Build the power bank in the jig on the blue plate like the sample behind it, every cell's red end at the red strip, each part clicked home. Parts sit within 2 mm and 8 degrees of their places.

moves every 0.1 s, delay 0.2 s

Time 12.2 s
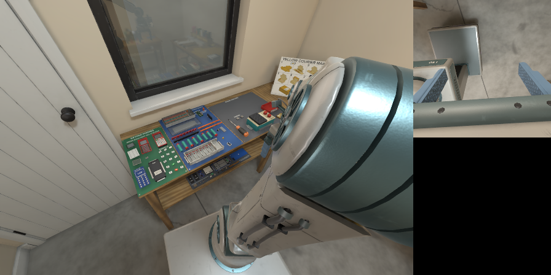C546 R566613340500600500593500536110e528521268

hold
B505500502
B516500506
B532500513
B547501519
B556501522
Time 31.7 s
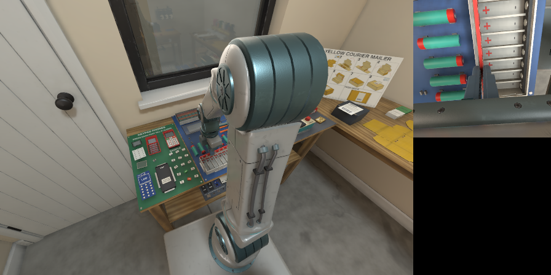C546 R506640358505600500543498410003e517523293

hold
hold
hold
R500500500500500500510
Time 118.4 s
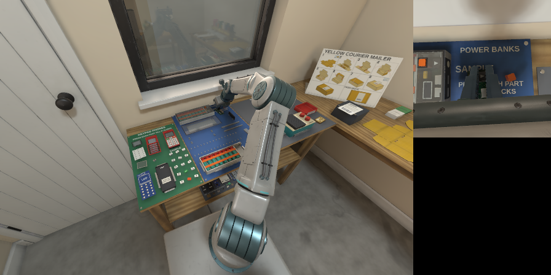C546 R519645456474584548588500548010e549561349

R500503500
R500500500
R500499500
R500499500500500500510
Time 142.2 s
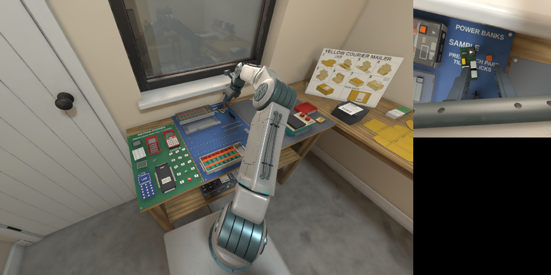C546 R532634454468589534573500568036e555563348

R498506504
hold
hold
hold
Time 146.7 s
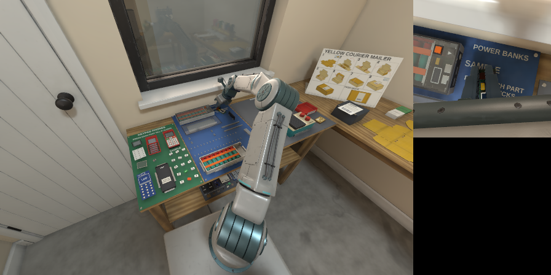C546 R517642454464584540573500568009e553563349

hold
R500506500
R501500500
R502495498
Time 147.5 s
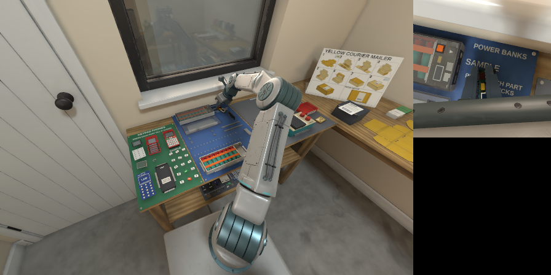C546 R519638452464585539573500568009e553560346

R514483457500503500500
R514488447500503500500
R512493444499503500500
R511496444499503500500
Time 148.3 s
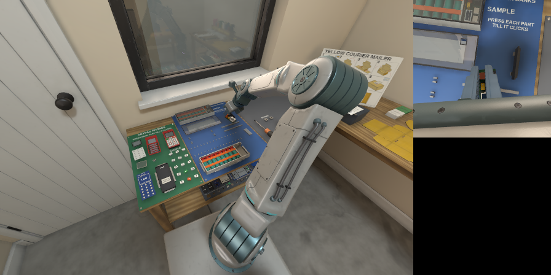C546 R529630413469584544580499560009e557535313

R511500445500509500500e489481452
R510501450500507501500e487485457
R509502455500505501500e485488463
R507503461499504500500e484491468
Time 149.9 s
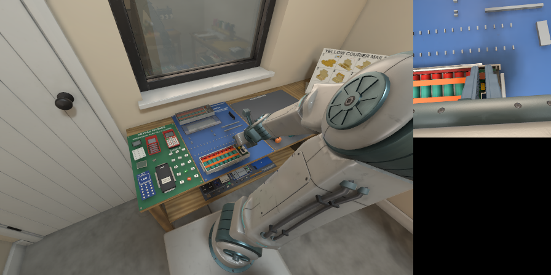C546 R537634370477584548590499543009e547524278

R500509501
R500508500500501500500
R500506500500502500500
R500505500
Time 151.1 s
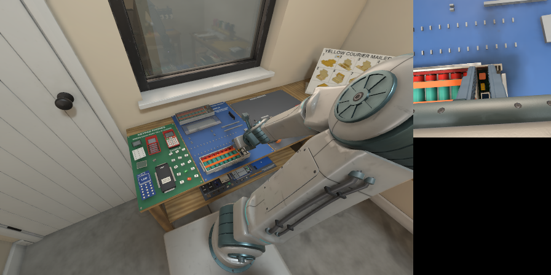C546 R537639370478585548590500543018e552525282

hold
R501500498499500499500
R504501491489500495500e466491509
R507501483478500490500e449489516
R509500481473500487500e464494518
R512500482472501486500e494502520
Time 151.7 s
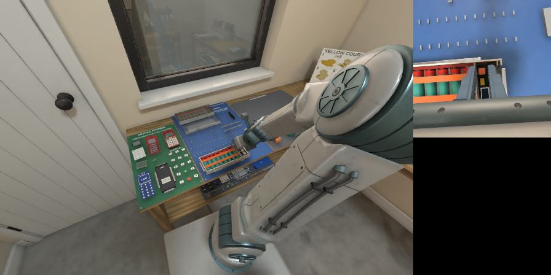C546 R538640367483592535590500543018e541523285

R513501486473501487482e513506525
R508503493482501491500
R504503498
R501504499499500499500
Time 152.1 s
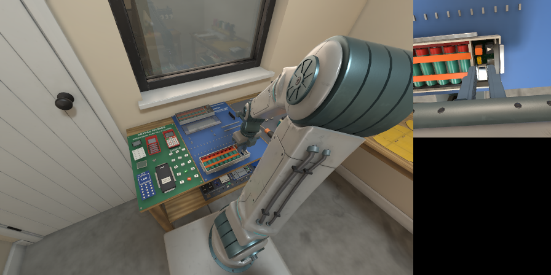C546 R542641361499600502591500542000e542524293

R500505500
R499507500
R500507500
R500506500
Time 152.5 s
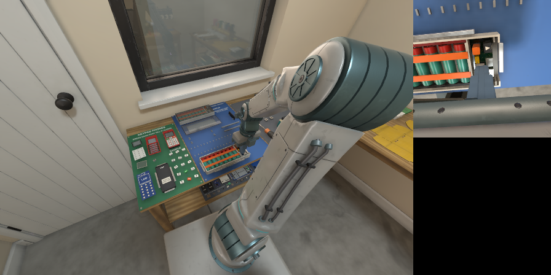C546 R542643361500600501591500542000e544525295

R500507500
hold
R500507500
hold
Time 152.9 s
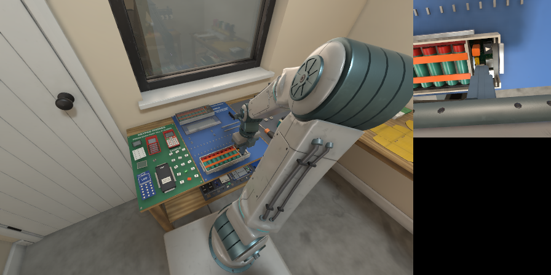C546 R542643362500600501591500542000e544525296

hold
R500508500
R500509500
R500510500
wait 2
R500504500
R500499500
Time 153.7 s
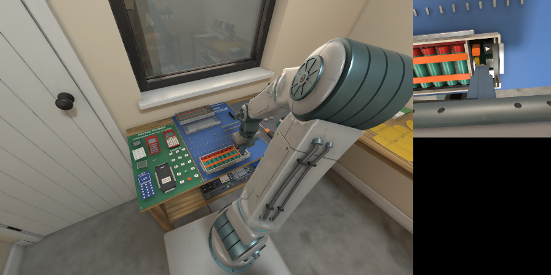C546 R542643362500600501591500542000e544525296

R500491500
R499483503
R499479517
R499481534500500500530
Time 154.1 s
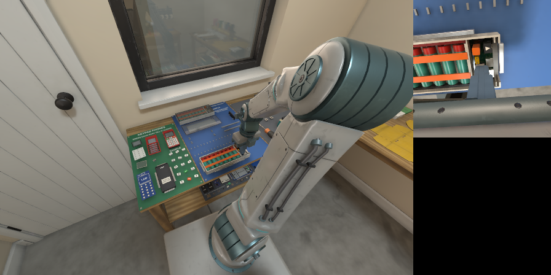C546 R542641361500600501591500542000e541524293

R499486546
R498491549e528517534
R498495550
R499497550
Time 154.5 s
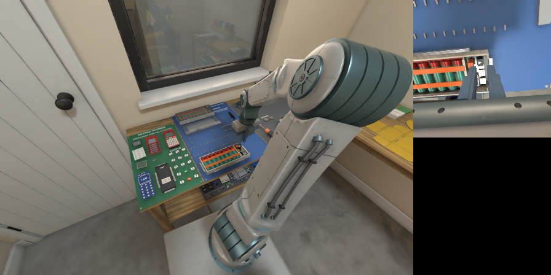C546 R542634376500600501591500542030e549529303

R499498550
R498498550
R499500551
R498501550
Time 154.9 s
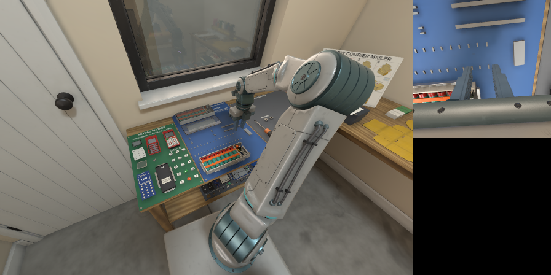C546 R541632396500600500591500542030e555538319

R498501550e502530539
R498501549e500532539
R499504547
R499505543
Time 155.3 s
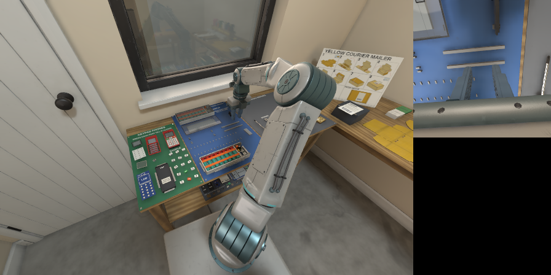C546 R540633417500600500591500542030e556550336

R499507530
R499507517501499500500
R500506506
R500504502
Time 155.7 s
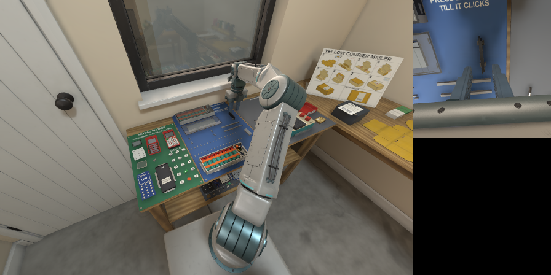C546 R540635432500600500591500543030e554561347

hold
hold
R500500500
hold
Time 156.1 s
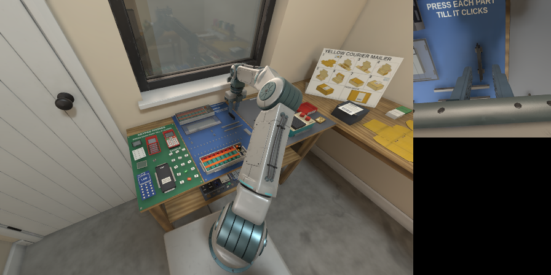C546 R540637433500600501590500543030e554561347

R500501500500500500486
R498506499
R497512499
R497514499500501500500
R499512500
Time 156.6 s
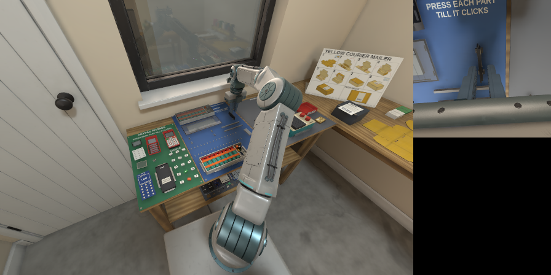C546 R539639433500600501590500543016e554562348

R500509500
R500506500
R500503500
hold
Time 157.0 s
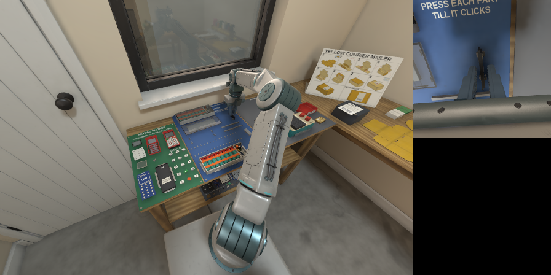C546 R539643433500600501591500542016e554563348

R500500500500500500484
hold
hold
hold
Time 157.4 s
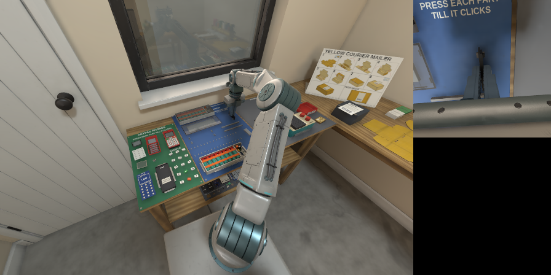C546 R539643433500600501591500542004e554563348

hold
R500496500
R500491498
R501483492
R502478483501500500500
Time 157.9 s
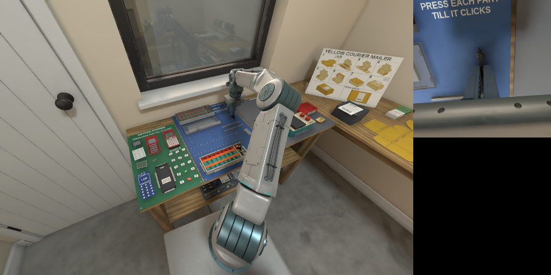C546 R539642433500600501591500542004e554562348

R504477470e509472471
R505481459
R506487453501500501500
R505491451
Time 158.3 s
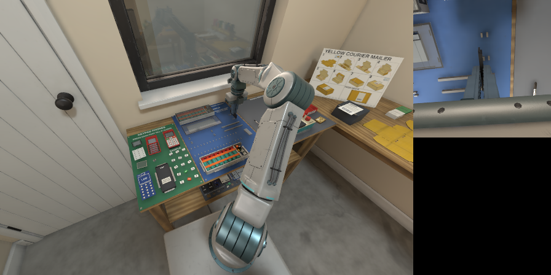C546 R540633422500600502591499542004e556551337

R506494449
R506496450500500501500
R506497450e495475456
R506499450501500501500e492477456
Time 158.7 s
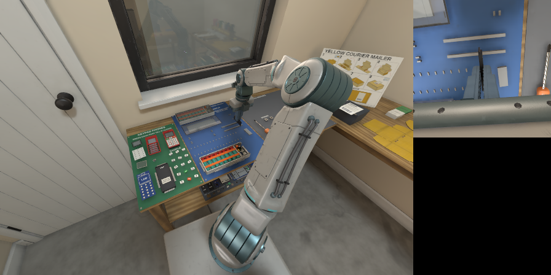C546 R543630401499600504591500542004e556538318

R505501450502500501500e486477456
R505502451502500501500e480479457
R505503453e476482462
R505505457
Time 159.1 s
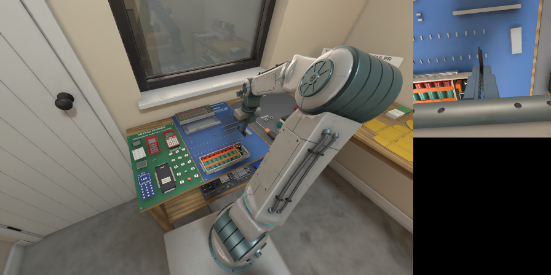C546 R545630378497600507591499542004e550528300

R503507470
R502508484
R501507494
R501504499
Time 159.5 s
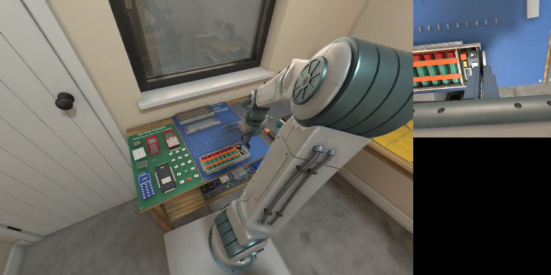C546 R547633367497600507591499542004e542524291

R500502500
hold
hold
hold
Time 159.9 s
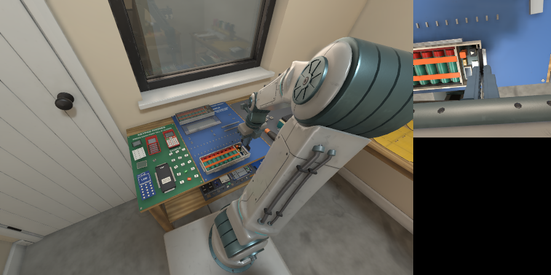C546 R547634367497600507591500542004e543524291

R500501500
R499503500501500499500
R499505500
R499505499501499499500
R500504500
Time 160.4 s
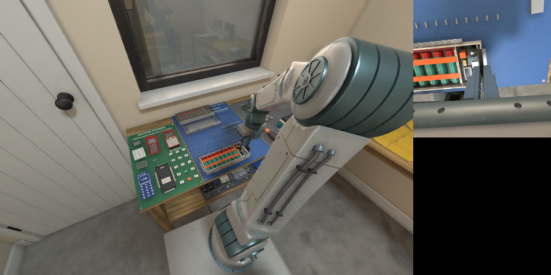C546 R546635367498600508591498542004e543524292

R501502499
R501501498499500500500
R501502499498500499500
R500504500497500498500
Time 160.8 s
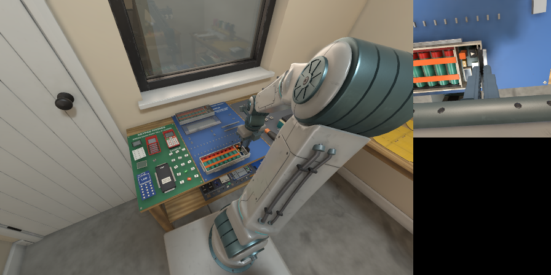C546 R547636366498600508590498543004e543524292

R500505500496500498500
R500505500496500498500
R500506500
R500506500
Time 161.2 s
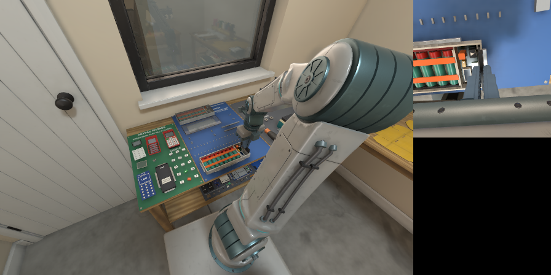C546 R546638367501600503590498543004e546526295

R500506500
R500506500499500500500
R500506500
R500505500
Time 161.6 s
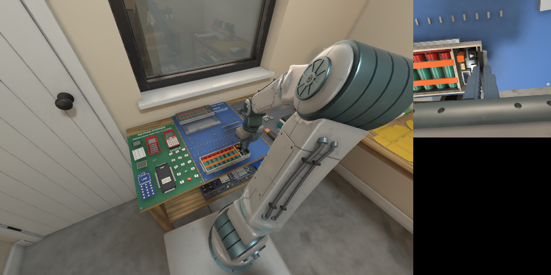C546 R546641367501600502590498543004e548527297

R500505500
R500505500
R500507500
hold
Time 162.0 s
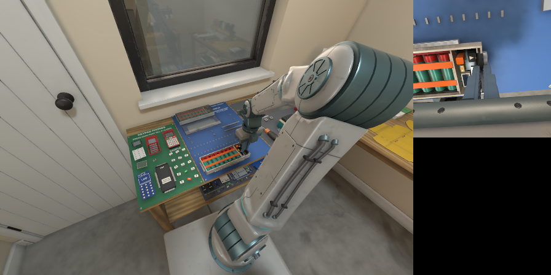C546 R546642367501600501590498543004e549527298

hold
R500503500
R500500500
hold
R500500500500500500510
R500500500500500500508
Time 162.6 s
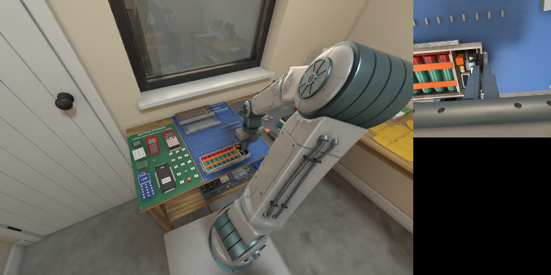C546 R546642367501600501590498543004e548527298

hold
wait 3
R500499500
R500494500
R499489501
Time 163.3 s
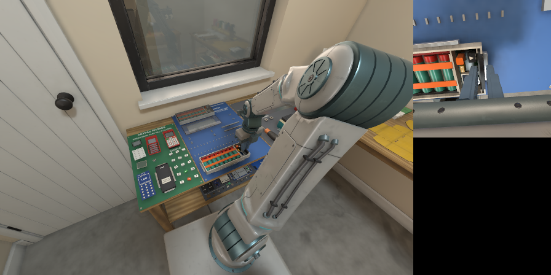C546 R546642367501600501590498543012e548527298

R492486510500495500500
R482486522500489500540e506504509
R473490534500480500540
R468493541500472500540
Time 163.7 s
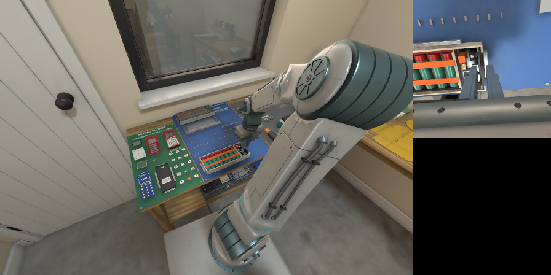C546 R544638370501600502588498547017e548527299

R464496545500464500540
R464497545500459500500
R464499544499457500500
R464500544499456500500e512533548
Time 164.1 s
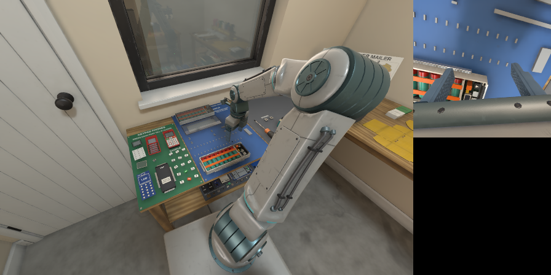C546 R531635386501600502560498580092e555535314

R464501545500456500500
R465502545500458500500
R466503542500462500500
R469505538500466500500
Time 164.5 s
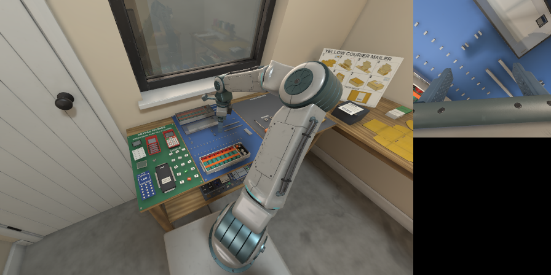C546 R516635405500600501501499600092e557549334

R479507526500475500500
R488508515500484500500
R496506506501492500500
R499504502
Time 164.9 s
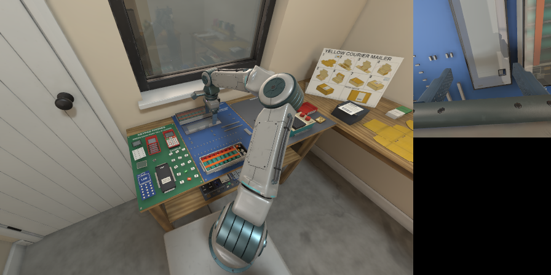C546 R505638418500600500459500591092e552560347

hold
hold
hold
R501507499500500500494
